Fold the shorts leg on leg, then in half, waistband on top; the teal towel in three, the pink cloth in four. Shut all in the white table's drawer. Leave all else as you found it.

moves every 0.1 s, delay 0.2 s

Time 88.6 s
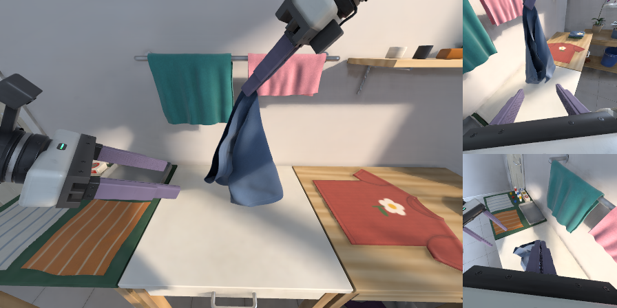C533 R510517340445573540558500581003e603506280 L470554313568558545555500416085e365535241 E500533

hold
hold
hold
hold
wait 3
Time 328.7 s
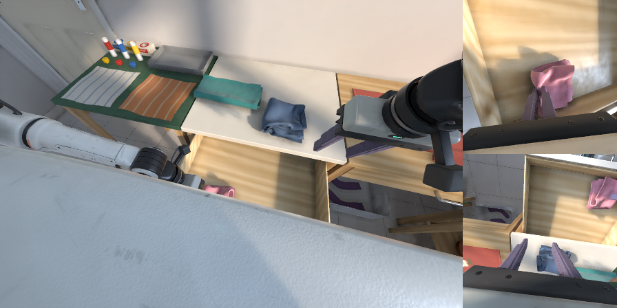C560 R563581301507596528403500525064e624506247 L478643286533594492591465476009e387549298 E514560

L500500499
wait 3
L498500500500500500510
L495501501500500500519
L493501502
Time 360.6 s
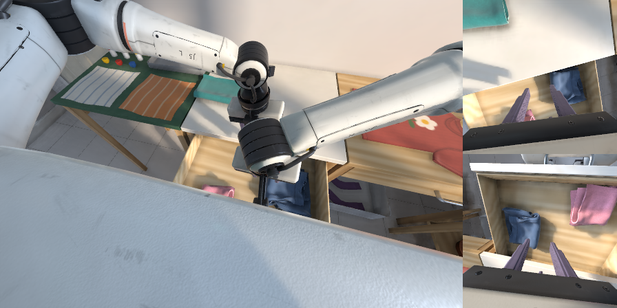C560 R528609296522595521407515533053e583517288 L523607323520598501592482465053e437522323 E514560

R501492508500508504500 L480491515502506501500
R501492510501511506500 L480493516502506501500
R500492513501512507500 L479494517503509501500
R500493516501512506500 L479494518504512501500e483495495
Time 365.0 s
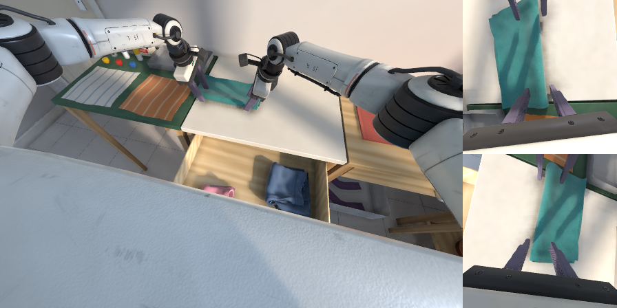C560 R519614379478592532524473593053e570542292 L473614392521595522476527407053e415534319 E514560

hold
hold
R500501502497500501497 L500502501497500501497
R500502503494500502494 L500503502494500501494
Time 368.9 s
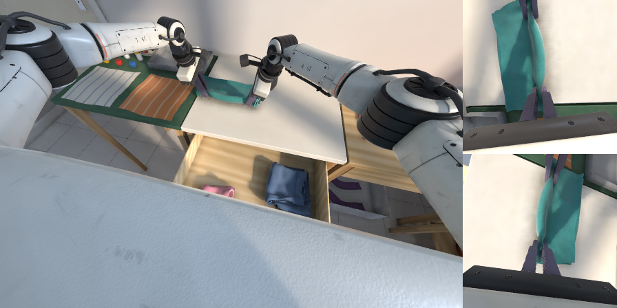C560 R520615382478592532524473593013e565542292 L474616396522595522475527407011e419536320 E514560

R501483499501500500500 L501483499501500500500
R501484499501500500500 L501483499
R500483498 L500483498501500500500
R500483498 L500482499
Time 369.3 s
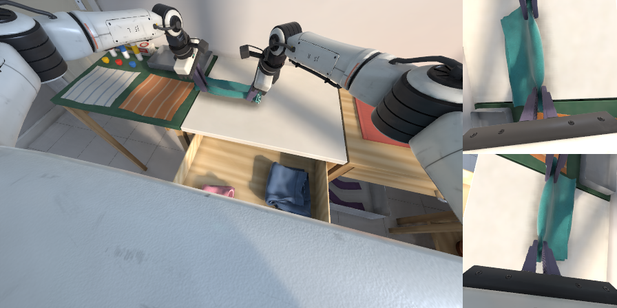C560 R520609382478592534524472593012e568538292 L474609396522595523475528407011e417533319 E514560

R501482498 L500482498
R501481497 L501481497
R501479496 L501479496
R501479495 L501479495e496487497
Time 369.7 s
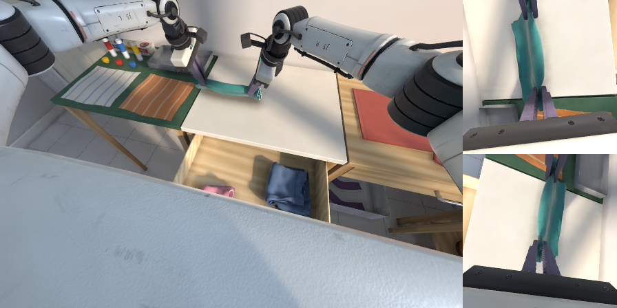C560 R520601381478591534524471593012e571533292 L474601395522595524476529408011e415529319 E514560

R502479494 L501479494e496487497
R502481493 L501481493500500500500e496488497
R502484492 L502484493e496491497
R502486491500500500500 L502486491e495493497
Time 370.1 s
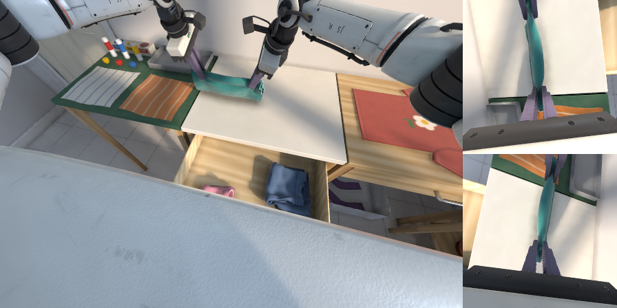C560 R521592379478591534524471593012e574528291 L475592393522595524476529408011e413524318 E514560

R502489488 L502489488
R503492484499500500500 L502492484499500500500
R504493480 L503493478
R504493476 L503493474499500500500
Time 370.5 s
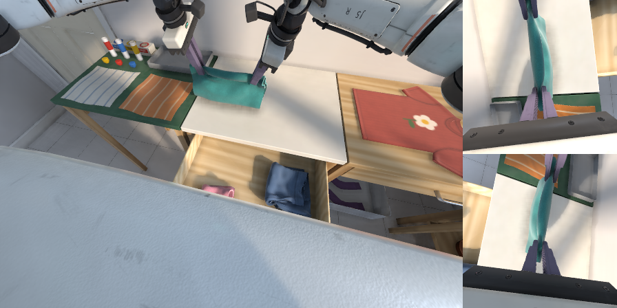C560 R522586375479591535524471592012e579524290 L476586388522594524476530408011e411521316 E514560

R504494472498499500500 L503494471
R504496471 L503495470498500500500
R503497472498500501500 L503497470
R503499473 L503498472498500501500
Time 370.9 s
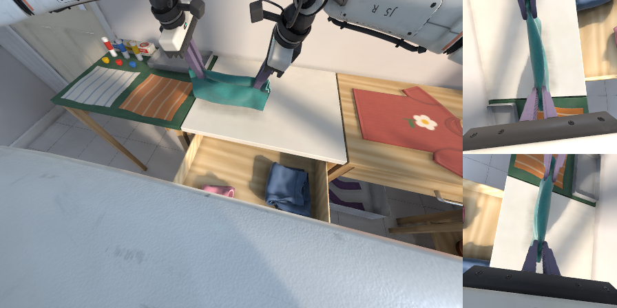C560 R523583366478591534524471593012e588521286 L477583379522595524476529407011e405519313 E514560

R503499475498500500500 L502499474
R503500476498500500500 L503501475498500500500
R502501476498500500500 L502501476498500500500
R502502476498500500500 L502501476
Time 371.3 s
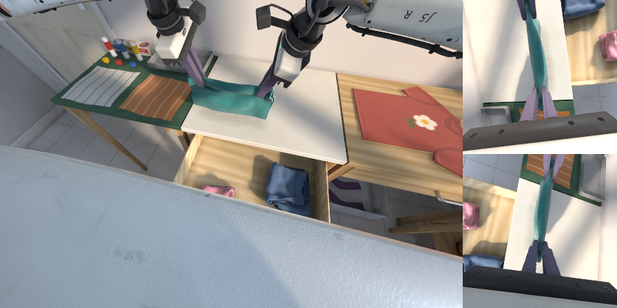C560 R525582353478592533525473593012e597519282 L478582365521595522476527407011e401518310 E514560

R502502476498500500500 L502501476498500501500
R502502477498499501500 L502502477e495497496
R502502478498499501500 L502502478498500500500e496496496
R501502479498500500500 L501503479
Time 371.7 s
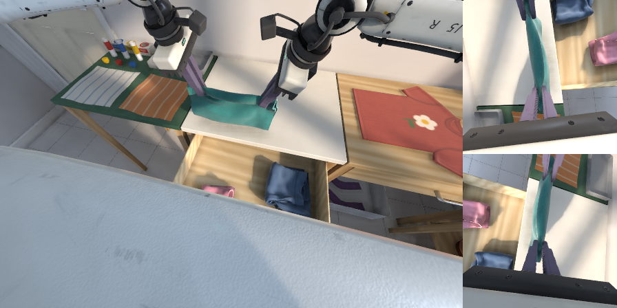C560 R526582342478592531525475594012e602518278 L479582355521596520476525406011e398518308 E514560

R501502481498500500500 L500503481498500501500
R501504483498500500500 L501503484
R501507485 L502506485498501500500
R501510486499500500500 L501510486
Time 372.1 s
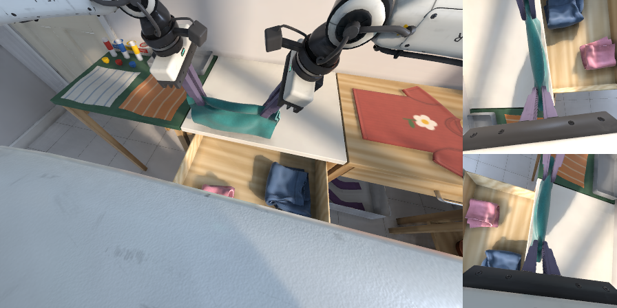C560 R526583334477593529525477594012e606518275 L480583346520596519476523406011e396517306 E514560

R500513487498500500500 L500514487499500500500
R500516488 L500516488
R501517491 L500517491499500501500
R501517494499500501500 L500517494498500501500
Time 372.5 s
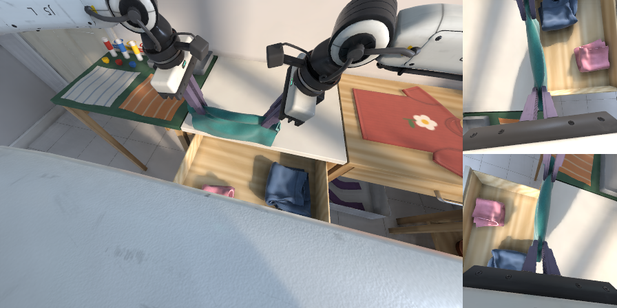C560 R527587327477593527525479595012e608519274 L480587339520597517475521406011e395518306 E514560

R500516497 L500517497
R500516499 L500516499
R500515500 L500514500
R500514500 L500514500
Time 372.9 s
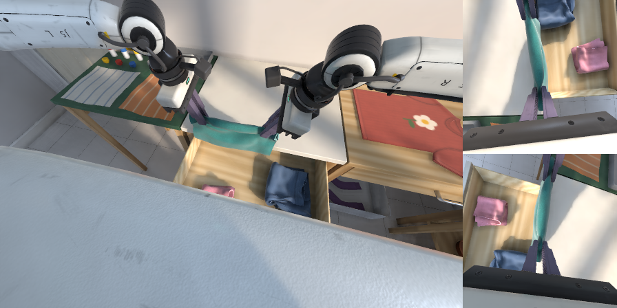C560 R527595324476594526525481595012e610523273 L480595336519597515475520405011e395521307 E514560

R500514500 L500514500
R500513500 L500514500e500501501
R500513500 L500513500
R500513500 L500512500
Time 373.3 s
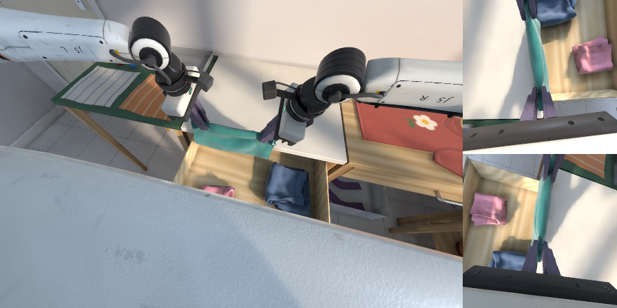C560 R527601324476594526525480595012e609527274 L480601336519597515475520405011e396524307 E514560

R500508500 L500508500
hold
hold
hold
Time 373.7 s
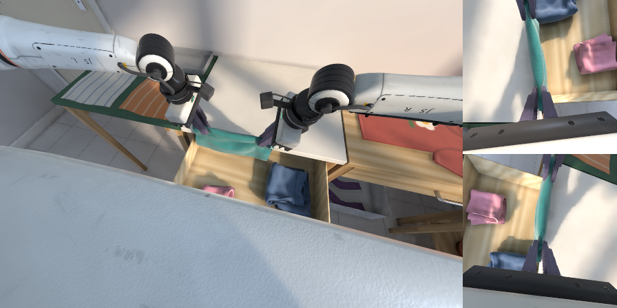C560 R527606324476594526525480595012e609529274 L480607336519597515475520405011e396525308 E514560

hold
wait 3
R500507500 L500506500
R500514500501500499500 L500513500501500499500
R500516499 L500516500
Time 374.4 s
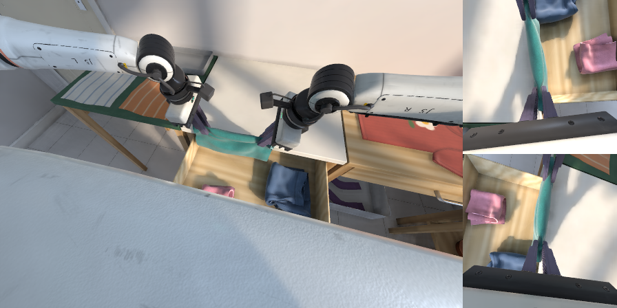C560 R527606324476594526525480595012e609529274 L480607336519597515475520405011e396525308 E514560

R500514499 L500514499
R500512499501500500500 L500512499501500500500
R500511499 L500512499
R499510497501500500500 L499510498501500500500
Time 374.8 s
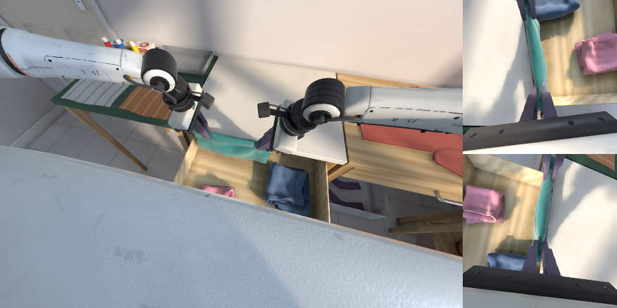C560 R527613324477594527525479595012e609532275 L480612336520597516475521405011e396528308 E514560

R499509496502500500500 L498509496502500500500
R499508494503500499500 L498508493503500499500
R498508492e499500501 L498507492
R497508491502500499500e499501501 L497507491502500499500
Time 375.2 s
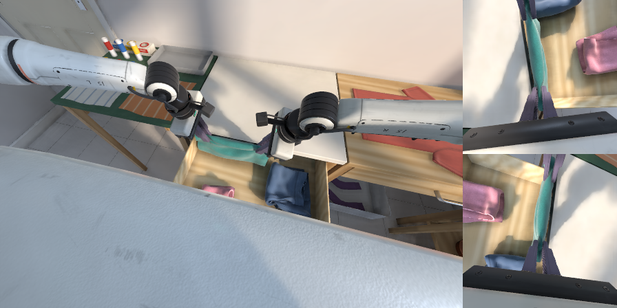C560 R526617323477593529525477594012e609535275 L480617335520596518475523406011e396530308 E514560

R498507491502500499500 L497508490502500500500
R498508490502500499500 L498508490502500500500
R498509490502500500500 L498509491502500500500
R497509489502499500500 L497509490502500499500
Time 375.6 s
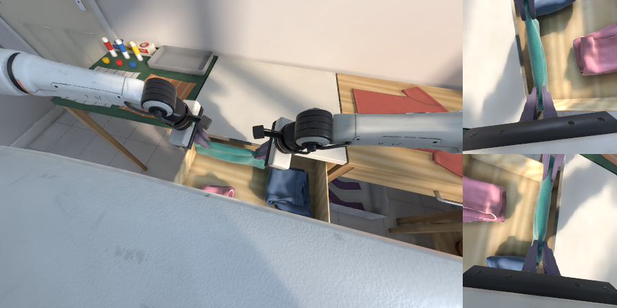C560 R525621319478592532525474593012e608537275 L479621331521595521475526407011e394532307 E514560

R497509489 L497509489502500499500
R497509489502500499500 L497510488502500499500
R497510488 L497510489
R497511488502500499500 L497510488502500500500
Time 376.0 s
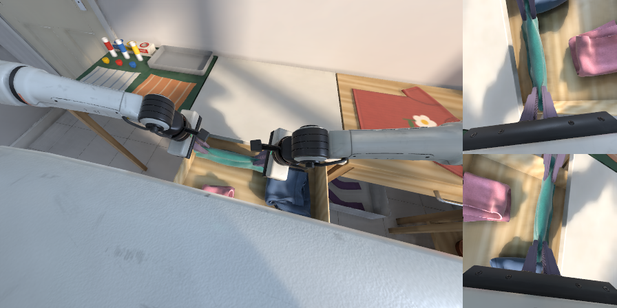C560 R524624315478591534524471593012e609540274 L478624328522595524476529408011e393535306 E514560

R497511489502500500500 L497510488502500500500
R497511488502500500500 L497512488502500499500
R497513487502500499500 L497513487502500499500e498507498
R496514486502500499500 L496513487502500499500
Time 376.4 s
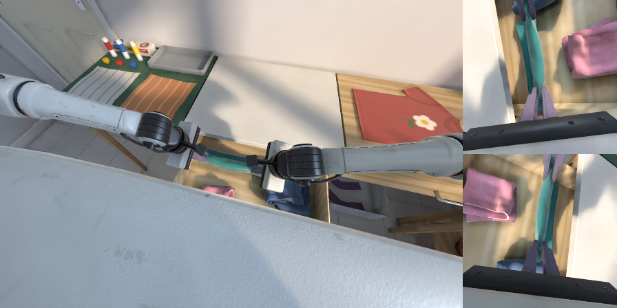C560 R523629310479590537524468592012e608545274 L477629322523594527476532408011e391538304 E514560

R497513486502500499500 L497513487502500500500
R497512488502500500500e496511499 L497513487502499500500
R497512489502500500500 L497512489503499500500
R497511491502500500500 L497511491502500499500
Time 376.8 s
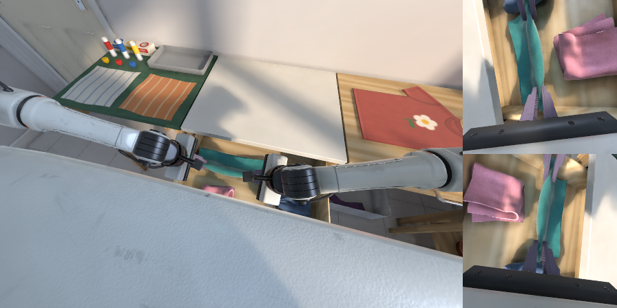C560 R521635304480590540524465591012e606551274 L475635316524593530476535409011e391542303 E514560

R498510492 L498509492
R499508493501500499500 L498508493501500500500
R499508493501500499500 L498508494
R499507495 L499507495501500500500
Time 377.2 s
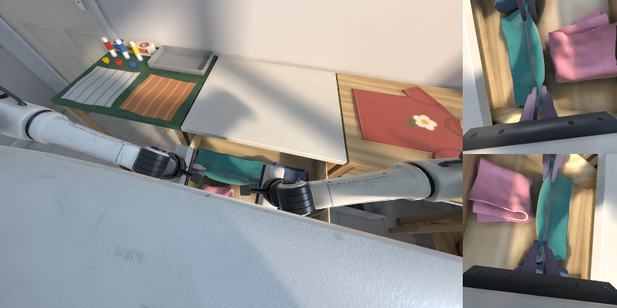C560 R520640300480588542524463590012e605556273 L474640312524592532477537410011e391546302 E514560

R499506496501500500500 L499506496
hold
hold
hold
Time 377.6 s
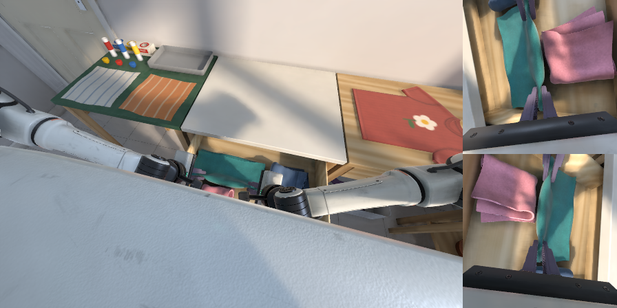C560 R520643297481588543524461589012e604560272 L473643309524591533477539411011e391549302 E514560

R500500500
hold
R500500501 L500500501
R501500502499500500500 L500500502
R501500504 L501501504499500500500
R502501507498500500500 L502501507498500500500
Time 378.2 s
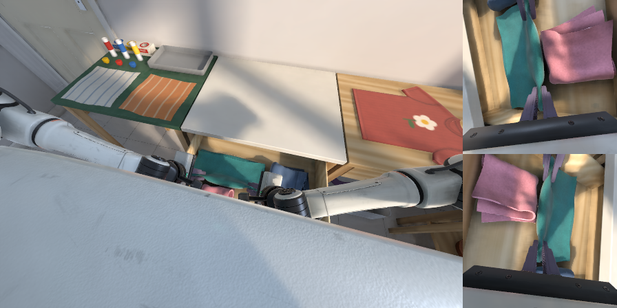C560 R520643297481588543524461589012e604560272 L473643310524591533477539411011e391549302 E514560

R503502509497500500500 L502501509498500501500
R503501511497500501500 L503501511497500501500
R503501510497500501500 L503501511497500501500
R503501510497500501500 L503501510497500500500
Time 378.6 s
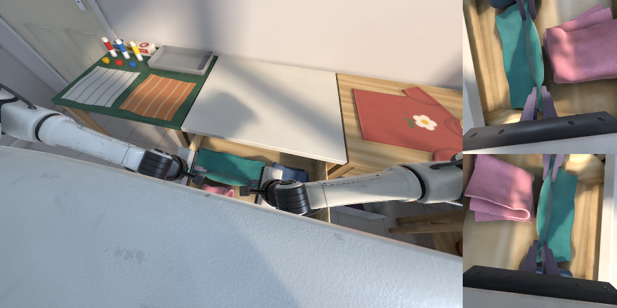C560 R520643300480589540524464590012e604558273 L474644313523592530476536410011e392548303 E514560

R502501508e501492503 L502501507498500500500
R501500506499500500500 L501500505
R501500503499500500500 L500500503499500501500
hold
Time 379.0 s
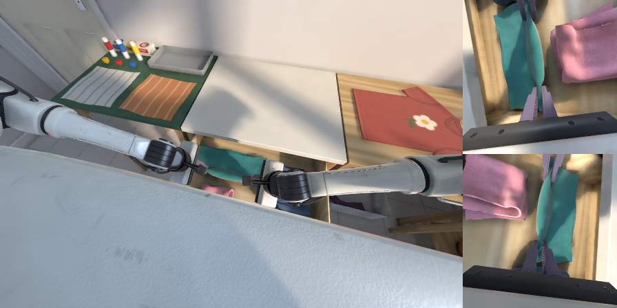C560 R521644304479590537524468592012e605555273 L475644317523593527476532408011e393546305 E514560

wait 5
L499501500
hold
hold
hold
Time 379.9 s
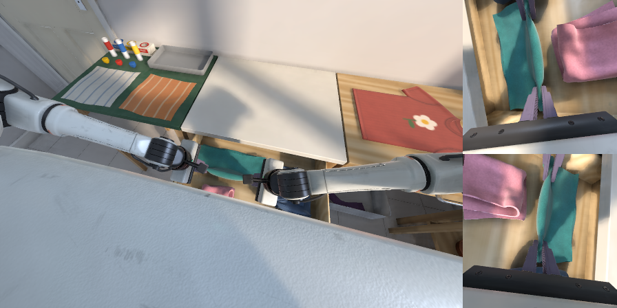C560 R522644305479591537524468592012e605554274 L475644317522594526476532408011e394546305 E514560

R499500498498500501510 L499500498498500500510e501495502
R498500495496500501517 L499500495496500501518
R498500494495500501500 L499500494495500501500
R498499493495500501514 L498500493495500501525
R498499493496500501500 L498500493496500501500
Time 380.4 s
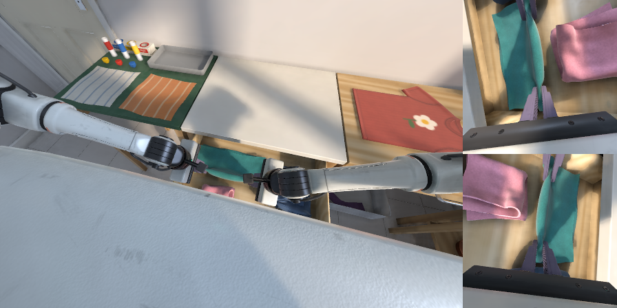C560 R521644304478591534525471593025e605554274 L475644316522595524476529407014e394544306 E514560

R498500493496500501509 L498500492496500502509
R498500493495500501500 L498500493495500502500
R499499494496500501500 L499499494496500501500
R499499496498499501500 L500499497498500500500
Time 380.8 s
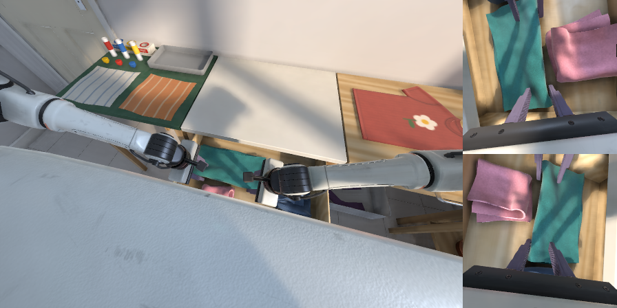C560 R520644301477593528525478594048e605553274 L474644313520596518476522406048e394543306 E514560

L500499498499500500500
R500496498499500500500 L499496499
R500492497 L499491497
R499488497 L499488496
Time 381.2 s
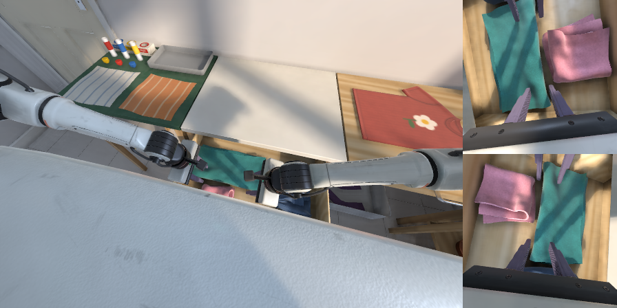C560 R520643299476594524525482595048e606552274 L474643311519597514475518405048e394543306 E514560

R499486497 L499486497
R499483497 L499483497
R499481496 L499481496
R499479496e501484503 L499479497
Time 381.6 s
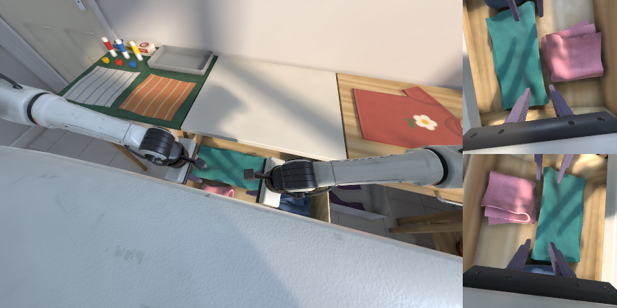C560 R520639298476594524525482595048e607549274 L473639310519597514476518405048e392541305 E514560

R499478497500500500497e501485502 L499478498500500500497
R500477499e504485500 L499478499
R502478501e504486499 L498478501
R503478502e504483499 L495478504
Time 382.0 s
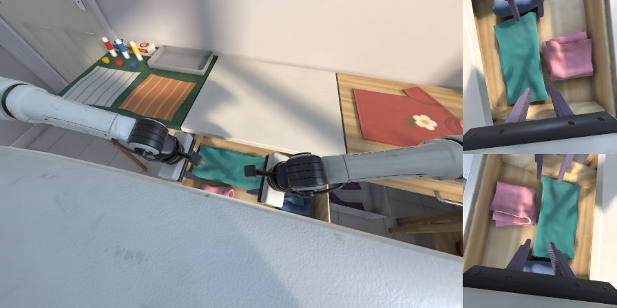C560 R519629296476594524525482595048e607544275 L473630309519597514476518405048e390537303 E514560

R504478503500500500492 L494478506499500500491
R506477504 L493478508
R507479506 L492479509
R504487504 L495487506
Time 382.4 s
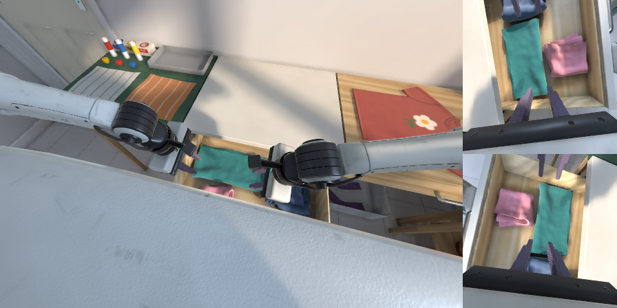C560 R521619297476594524525482595038e610537274 L471620310520597513476518405038e386532299 E514560

L498496502
hold
hold
hold
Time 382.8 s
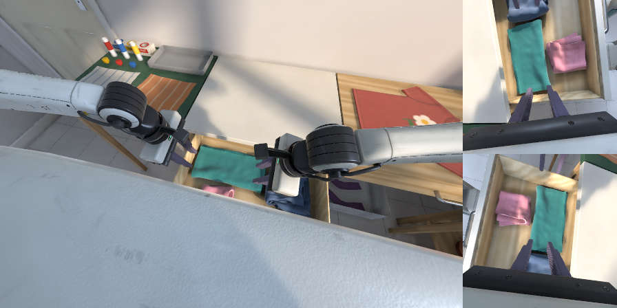C560 R522613298475594524525482595038e612533272 L469614312519597513476518405038e383530296 E514560

hold
B496500500
B484500500
B468500500
L500499498501501500500 B456500500
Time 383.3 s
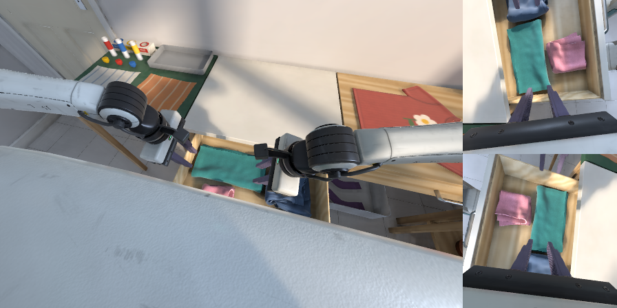C560 R522614298475594524525482595038e611533273 L469614312519597513476517405038e383530296 E514560

B450500500
B451500500
B458500500
B472500500
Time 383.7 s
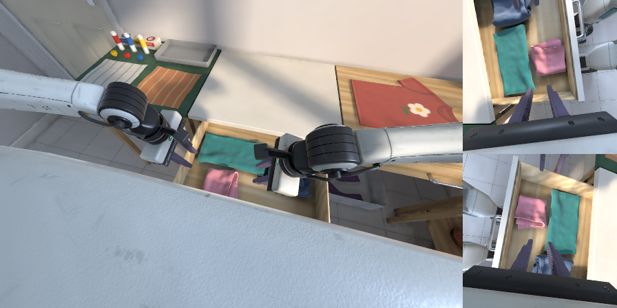C560 R522614298476594524525482595038e612533275 L469614312519597513475518405038e384530299 E514560

L500500501 B489500500
Le502496501
hold
hold
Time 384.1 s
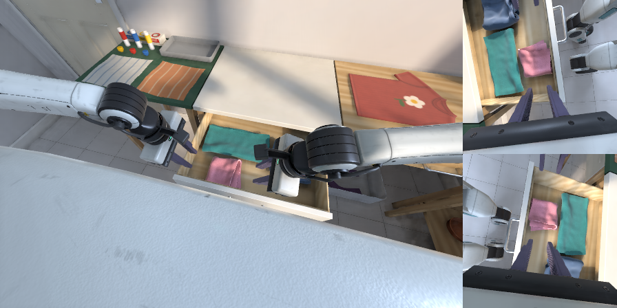C560 R523613299476594524525482595038e612533273 L469614312519597514475518405038e383530297 E514560

hold
hold
hold
R512496498499500499510
R525492495498500497520 L501500499500500500494
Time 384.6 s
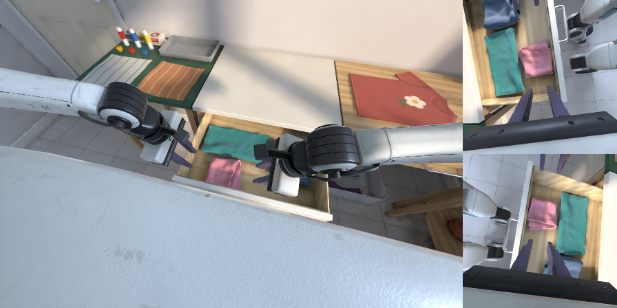C560 R522614298476594524525482595038e611533272 L469614312519597513475518405038e383529297 E514560

R530490495497500497500 L507501497499500500500
R530490495497501497530 L514503495497500501487
R529490495497501497500 L516505494497500501500
R529491495497500497510 L516505494497500501494
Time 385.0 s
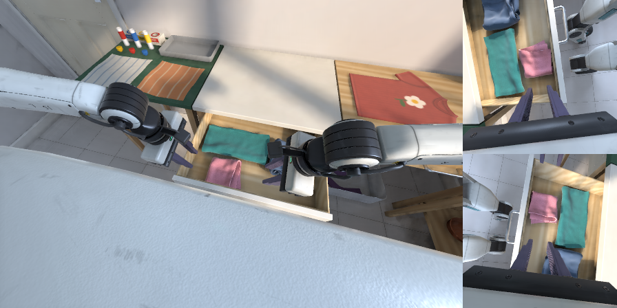C560 R531611297478595522524484596048e617530267 L470614312519597513475518405035e385529298 E514560

R529490495497500496500e514489479 L515506494497500501500
R530490495497501496510e512489479 L515508494497500501494
R530491495497501497500e513492476 L514508494497500500500
R529491494497500497510 L513509495496500500495
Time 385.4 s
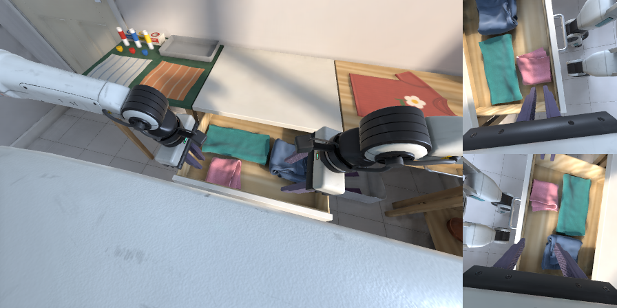C560 R544606295483597518524487596078e624526256 L477616309517598508474512404019e393529306 E514560

R529490495497500496500 L513509495496500501500
R529490495497501496510 L513510495497500501500
R530491495497501497500 L512512495498500500500
R530491495497500497510 L512514495498500500500
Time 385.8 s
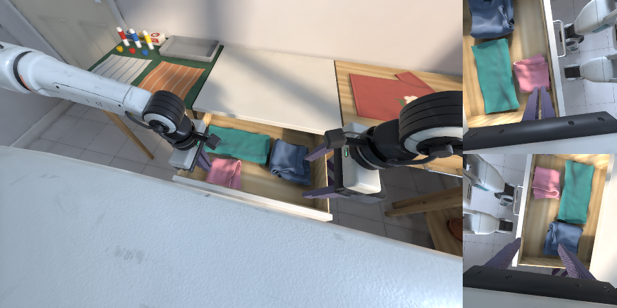C560 R557602292487598514524490596098e630523246 L483621307516599503475507404006e401531312 E514560

R530490495497500496500 L512516495
R529490495497501496510 L512518496499500500494e518509508
R529490495497501496500 L510519496498500500500
R527491496497500497500 L509519497498500500500
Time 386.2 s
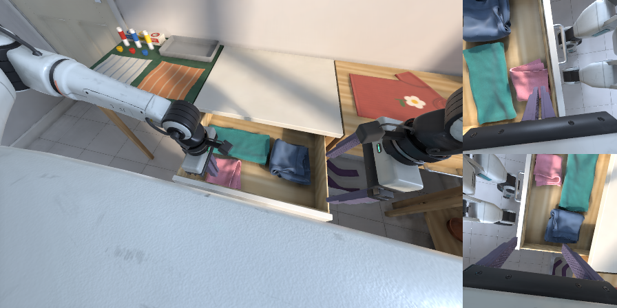C560 R570598290492599510525493597118e633523236 L488627304515599500474504403006e408535316 E514560

R517495497498500498500 L507518497
L506515498499500500500
L504512499499500500500
L502510500
